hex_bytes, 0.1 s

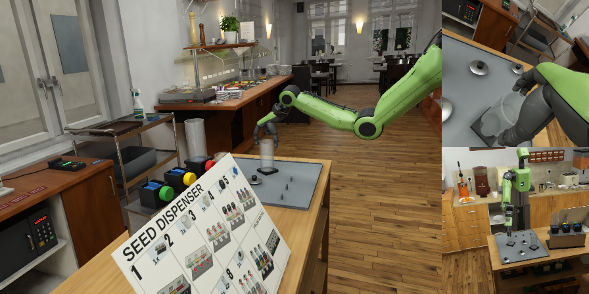R 155 387 1215, 0 100 0, -71 0 71, 75, tips 15 2 125, 24 92 126, 6 92 125, -10 40 66. Base. Camera 519, -2 30 95, 100 8 0

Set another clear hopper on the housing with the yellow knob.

8008008008008008004BA80080D8008007F38008007F3800800800800800800800
